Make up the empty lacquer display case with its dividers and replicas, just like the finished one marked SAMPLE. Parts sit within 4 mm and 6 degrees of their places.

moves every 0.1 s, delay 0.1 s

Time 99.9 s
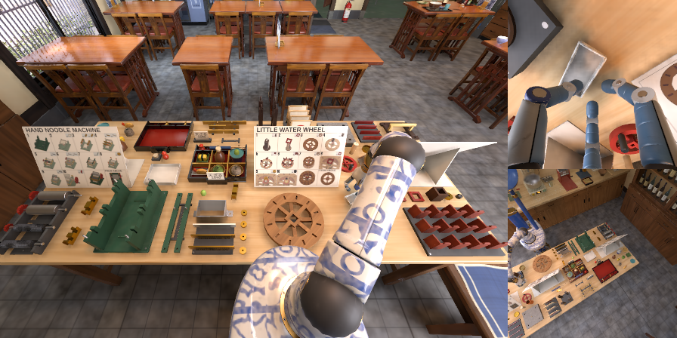C551 R617696380500600500465500594029t500477647i520511647m480511647e581583327

hold
R500499500500499500500
R500500500
R499502500500500500500
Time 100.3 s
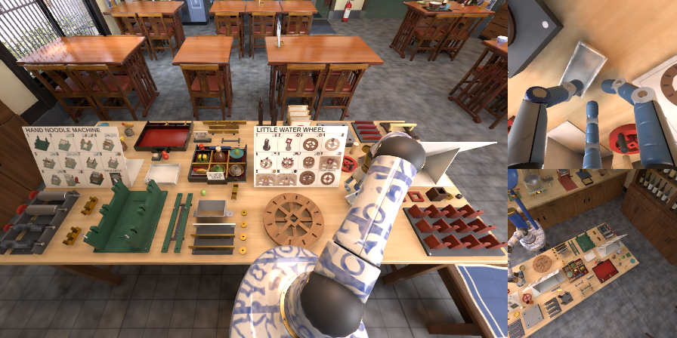C551 R617696380500600500464500593029t500477647i520511647m480511647e581583327

R498504499
R498505499
R498505499
R498505499
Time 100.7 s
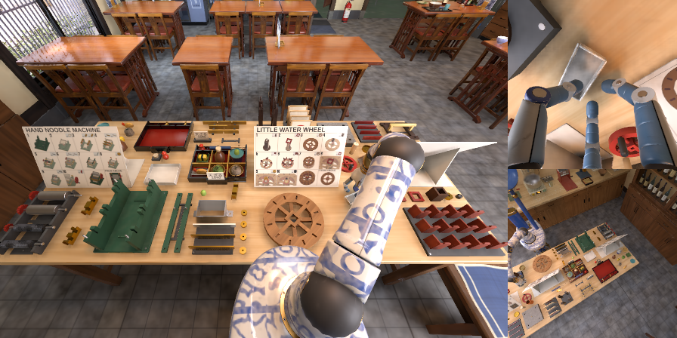C551 R616698380500600500465500594029t500477647i520511647m480511647e581584327

R499505499
R500506499
R500506500
R499505500
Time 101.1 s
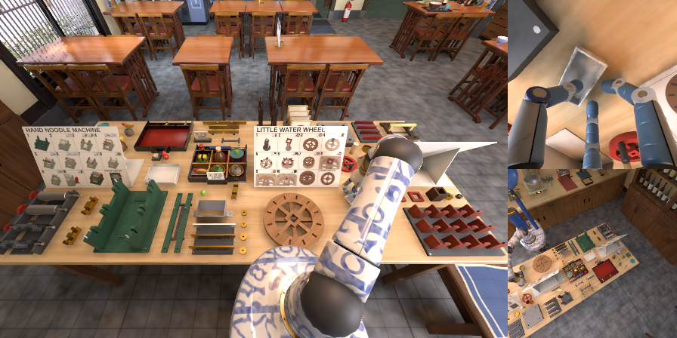C551 R616701380500600500465500594029t500477647i520511647m480511647e581585328

R499504500
R500505500
R500506500
R500506500
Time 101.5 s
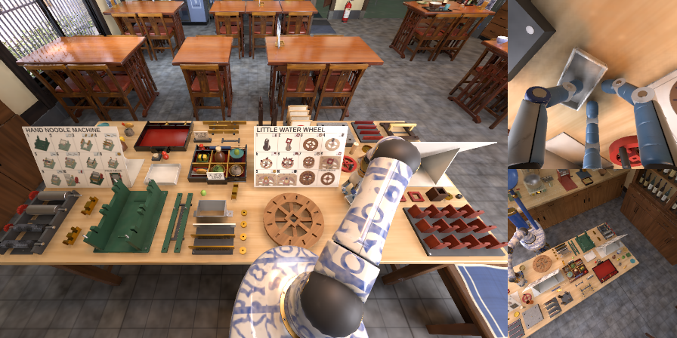C551 R616703380500600500465500594029t500478646i520511647m480511647e582587328

R500500500
hold
R500500500t500499501
hold
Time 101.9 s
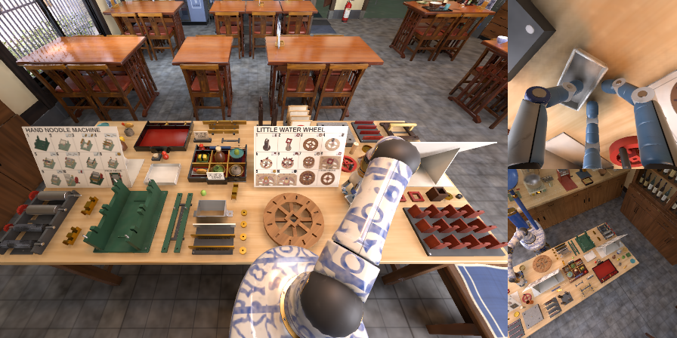C551 R616703380500600500465500594029t500478647i520511647m480511647e581586328

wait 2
R500500500t500504500i496497500m505497500
R500499500t500505500i495497500
Rt500506500i495497500m505497500
Rt500505500i495497500m505497500
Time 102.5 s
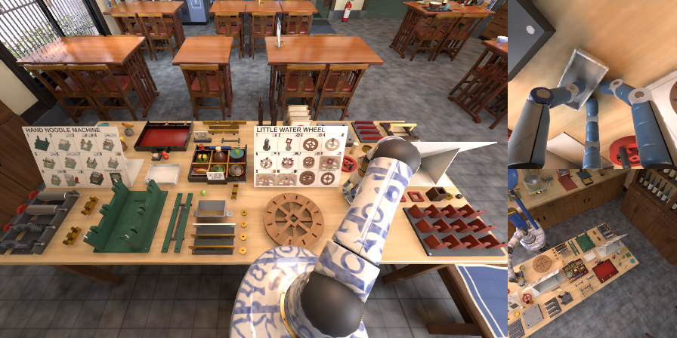C551 R615702380500600500465500594019t500482647i515509647m485509647e581586328

Rt500505500i495497500m505497500
Rt500506500i495497500m506497500
Rt500505499i494497499m506497499
Rt500506499i494497499m506497499
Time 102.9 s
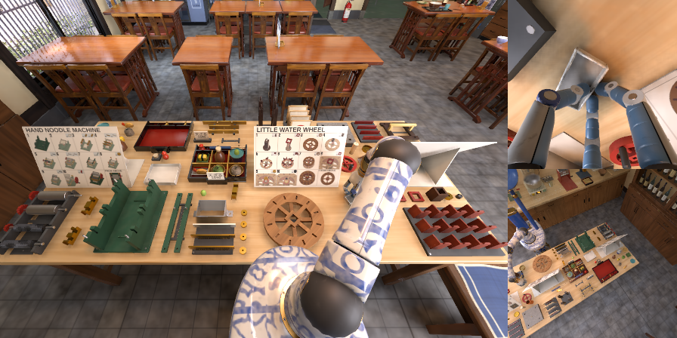C551 R616702380500600500465500594006t500489647i510506647m491506647e581586328

Rt500500499i495497499m501499499
Ri495496500
Rt500513493i485490489m516490489
Rt500526485i473484476m529483476
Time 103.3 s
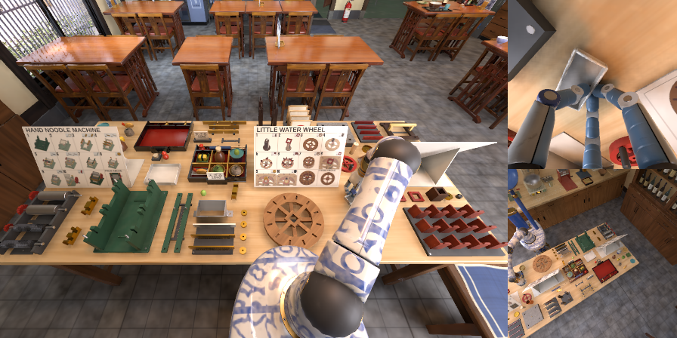C551 R616702380500600500465500594001t500489646i505504647m493504646e581586328

Rt500533476i466480462m537479462
Rt500531477m535479464
Rt500529478
R500498500
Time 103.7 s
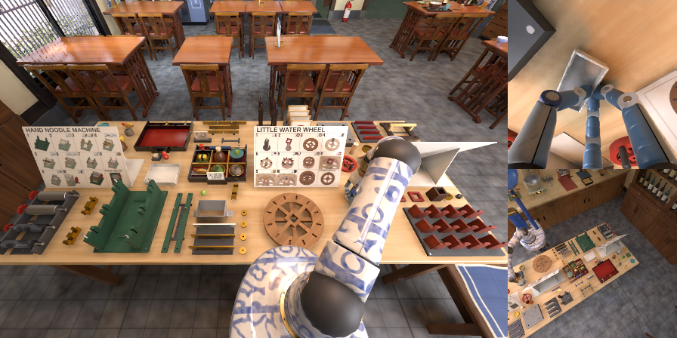C551 R616702380500600500465500594000t500492645i505504646m495504645e581586328

R500491500
R500480499
R500465499
R500452500
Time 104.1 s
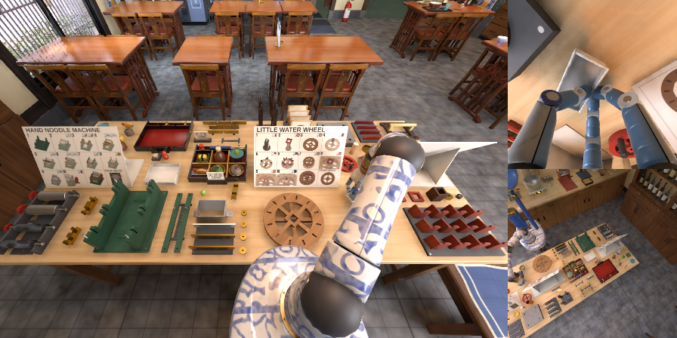C551 R616693380500600500465500594000t500492645i505504646m495504645e580580326

R499443500
R497439498499499500500
R488439495499494500500
R477444490500487501500
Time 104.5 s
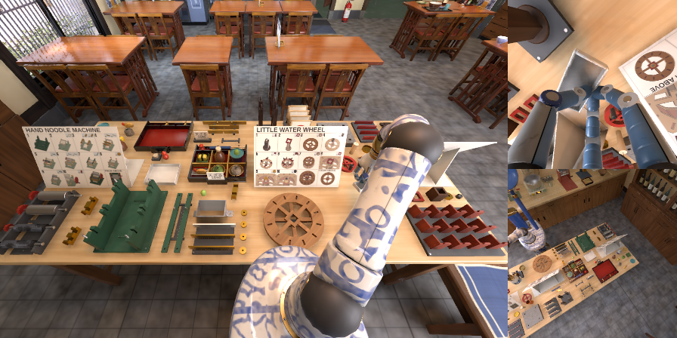C551 R613667379501600500461500592000t500492645i505504646m495504645e574564318

R463455483499479501500
R453468478499473501500
R447481476499470501500
R445490475499469500500
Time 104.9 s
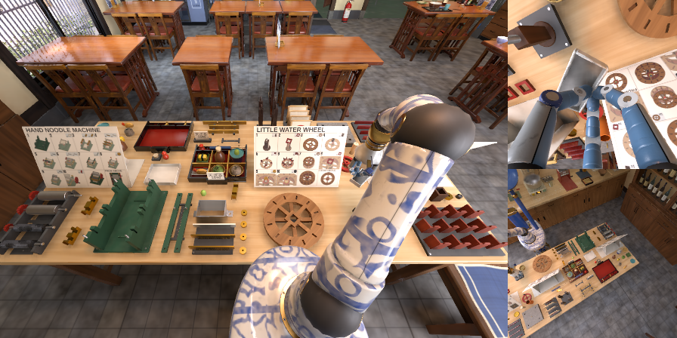C551 R594652370501600501429500571000t500492645i505504646m495504645e564548306

R444495475499468500500
R443498474498468501500
R444500475498468501500
R444501475499468501500
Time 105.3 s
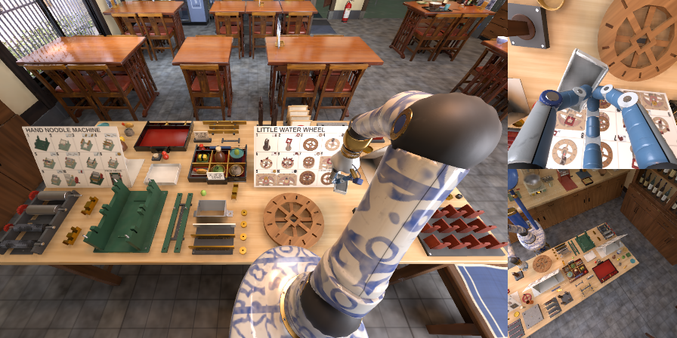C551 R569651359501600501405501530000t500492645i505504646m495504645e554539295

R444500474499468501500
R444500474499468501500
R443500475499468501500
R444500475499468501500
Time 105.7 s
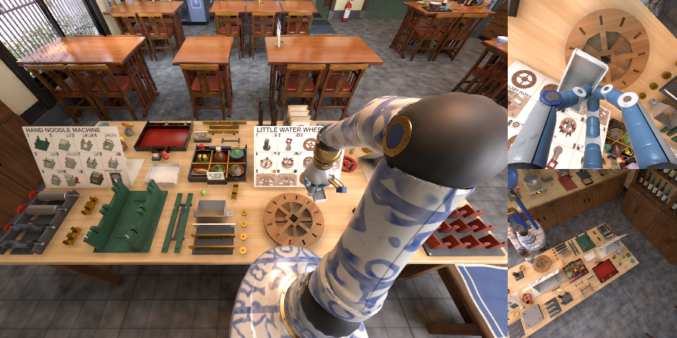C551 R545651347501600501402501482000t500492645i505504646m495504645e544534285

R444500476499468501500
R443500477499468501500
R441501481499468501500
R440501483499468501500
